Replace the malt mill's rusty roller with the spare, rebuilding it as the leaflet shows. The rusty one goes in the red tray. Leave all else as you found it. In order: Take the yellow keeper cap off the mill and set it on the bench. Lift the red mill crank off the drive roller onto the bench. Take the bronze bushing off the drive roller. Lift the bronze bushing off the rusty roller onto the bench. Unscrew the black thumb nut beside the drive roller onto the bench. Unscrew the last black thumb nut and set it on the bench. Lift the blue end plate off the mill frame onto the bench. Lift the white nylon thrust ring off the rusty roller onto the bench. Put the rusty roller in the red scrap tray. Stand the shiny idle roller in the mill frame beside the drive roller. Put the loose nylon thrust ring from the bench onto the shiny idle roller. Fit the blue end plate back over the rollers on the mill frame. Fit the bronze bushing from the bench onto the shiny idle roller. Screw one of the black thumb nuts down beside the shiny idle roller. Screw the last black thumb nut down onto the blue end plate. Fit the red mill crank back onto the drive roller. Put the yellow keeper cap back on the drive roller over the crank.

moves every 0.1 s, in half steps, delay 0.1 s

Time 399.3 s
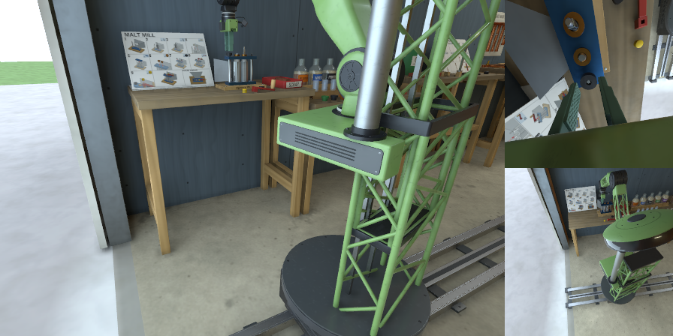C523 R469513638500600500553500415032e520388554

R500500500500422500500
R500498500500422500500
R500500500500420500500
R500500500501420501500
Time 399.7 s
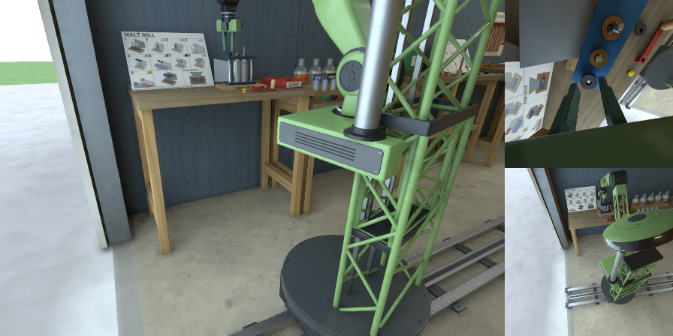C523 R469513638500600500592500461032e520388554

R500500500500420500500
R500500500500422500500
R500502500500422500500
R500500500500420500500
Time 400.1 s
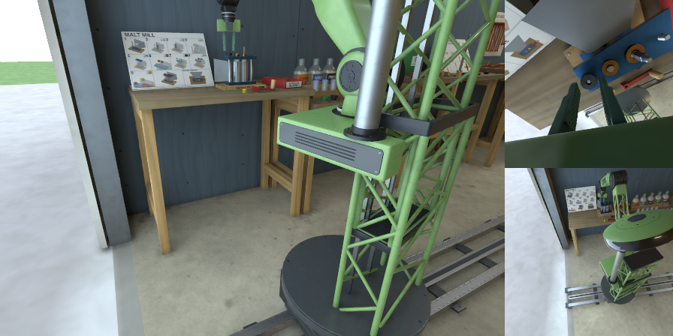C523 R469513638500600500598500521032e520388554

R500500500500420500500
R500500500500420500500
R503492500500430500506
R507478499500456500500
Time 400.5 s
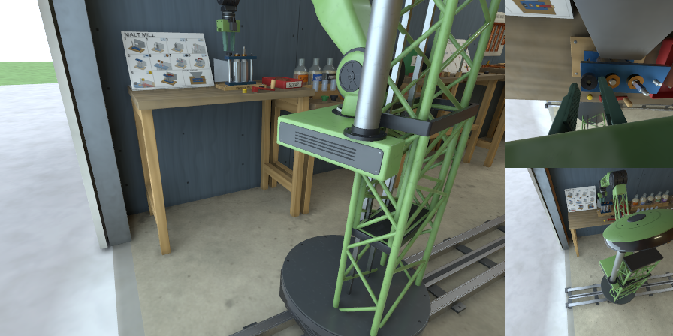C523 R469513638500600499567501574032e520388554

R523470495500474500506
R551478488500474500500
R574492483500470500500
R581504482500466500500
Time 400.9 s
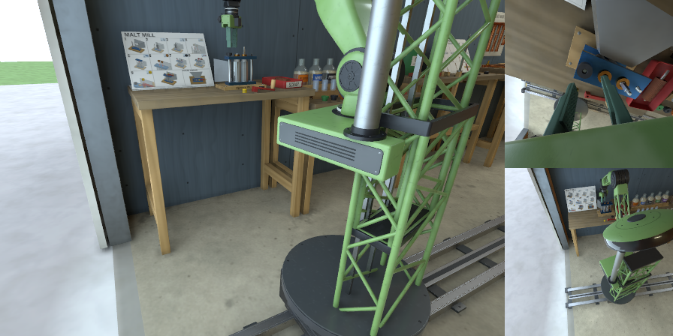C523 R475508637500600499544501590040e524384552

R579516482500466500500
R574526483500466500500
R567532484501466499500
R559538487501466499500
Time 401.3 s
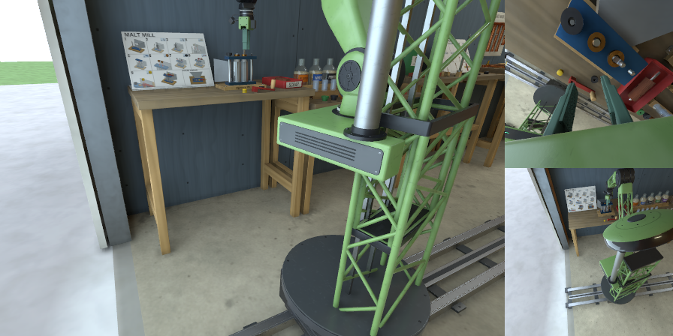C523 R492511633499600500519500598040e533379549

R550546489499466499500
R543556490499468499500
R539562492500468500500
R531566493500466500500
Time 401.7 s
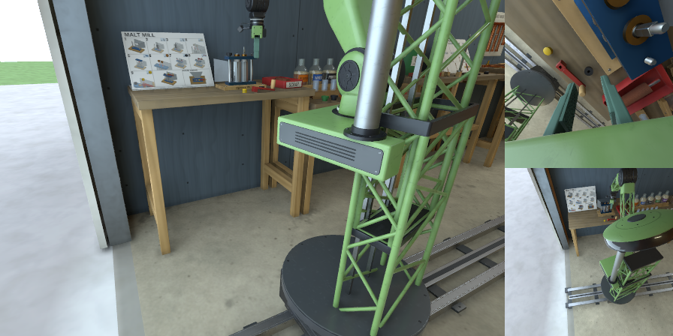C523 R504522631500600500493500600040e537380552

R523574495500466500500
R516580496500468500500
R511574498501472499500
R507556499501478499500
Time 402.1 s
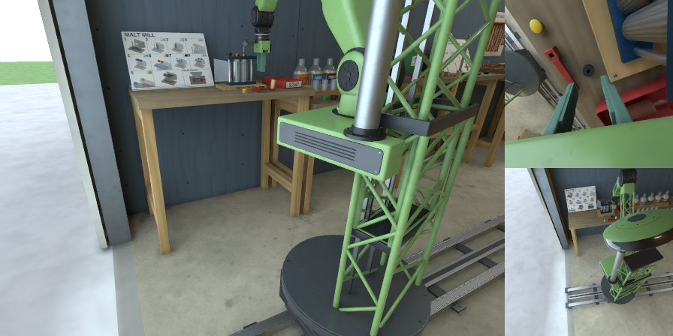C523 R509538629500600500467500595040e537386560

R500536500500486500500
R500520500500494500500
R500510500500496500500
hold
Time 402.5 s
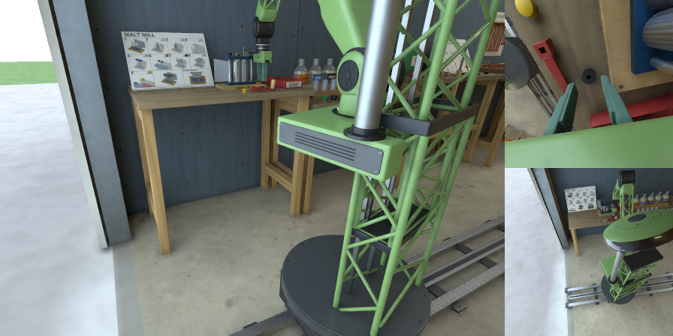C523 R510547629500600500456500590040e535390565

hold
R500500500
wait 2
R500522500
R500542500
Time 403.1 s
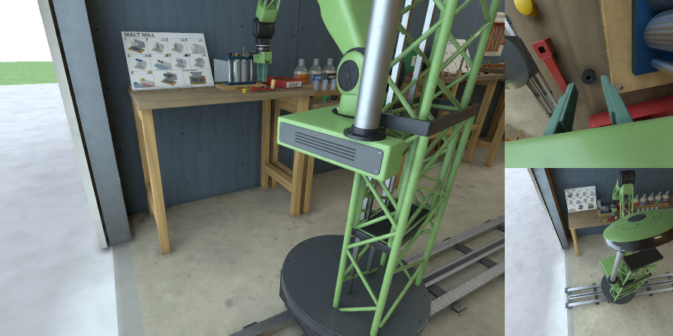C523 R510547629500600500456500590040e535391565

R499544501
R500532500
R500516500
R500506500
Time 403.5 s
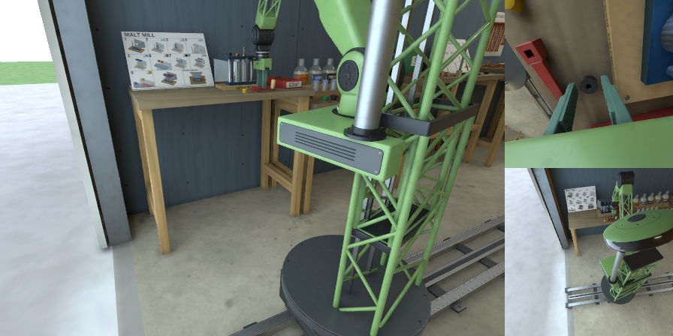C523 R510556629500600500456500590040e533395570

hold
R500500500500502500460
R500500500
R500500500500500500500
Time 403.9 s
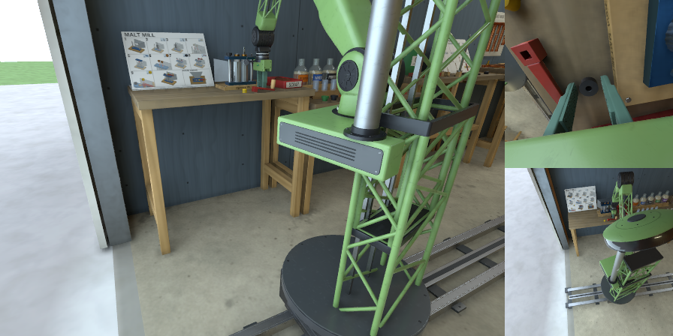C523 R510556629500600500456500590040e533396571

hold
hold
hold
R500488500
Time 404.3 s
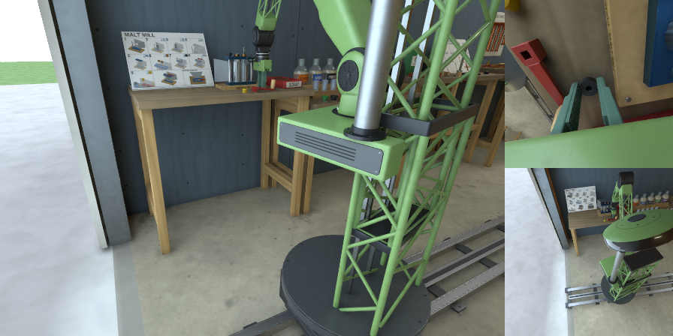C523 R510556629500600500456500590027e533396571

R500464500
R500438500500492500500
R499416501500480500500
R496404504500470500500
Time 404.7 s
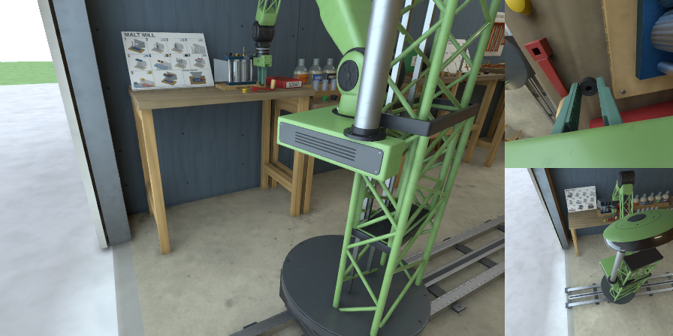C523 R510549629500600500454500589027e535391566

R494400508500466500500
R494406514500464500500
R491414519500464500500
R485422525500466500500
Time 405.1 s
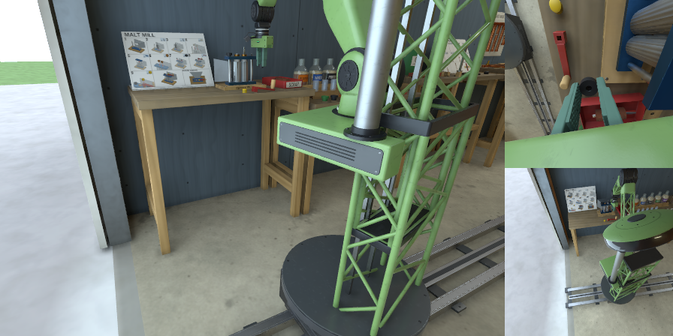C523 R509527631500600500433500574027e539382555

R480430532500466500500
R476438541500464500500
R470450553500464500500
R465470559500466500500
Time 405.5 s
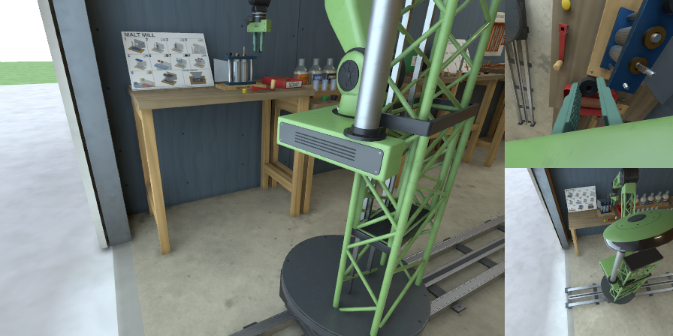C523 R505511638500600500415500553027e540379552

R462490565500468500500
R470514553500472500500
R483534529501480501500
R497530508501490501500
